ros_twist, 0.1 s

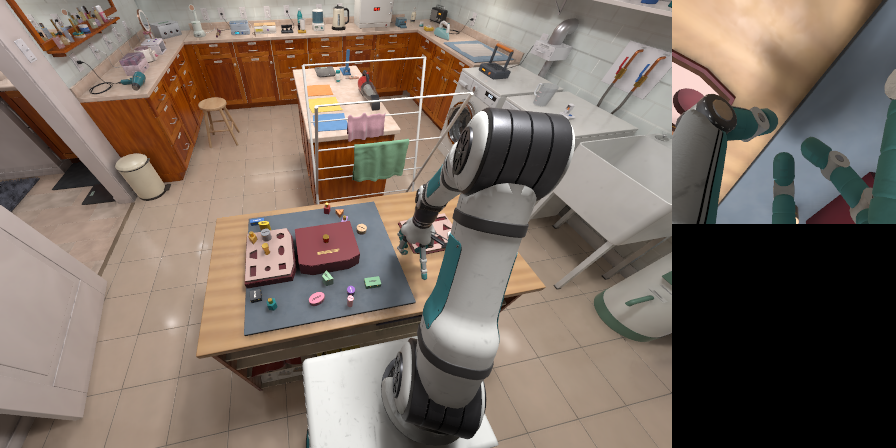R 483 -189 101, 2 -1 -100, 34 94 0, 27, tips 0 -22 145, 111 -36 131, 13 18 145, -13 17 145, -109 -35 132. Base. Camera 19 171 839, 64 -12 -76, -19 -98 0

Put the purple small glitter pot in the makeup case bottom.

twist: {linear: {x: -0.093, y: 0.254, z: 0.002}, angular: {x: 0.00, y: 0.00, z: 0.00}}
gripper: {position: 0.034}
thumb: {thumb_x: 0.000, thumb_y: 0.000, thumb_z: 0.000}
index: {index_x: 0.000, index_y: 0.000, index_z: 0.000}
middle: {middle_x: 0.000, middle_y: 0.000, middle_z: 0.000}
ring: {ring_x: 0.000, ring_y: 0.000, ring_z: 0.000}
little: {little_x: 0.000, little_y: 0.000, little_z: 0.000}
cmd_vel: {linear: {x: 0.000, y: 0.000}, angular: {z: 0.00}}
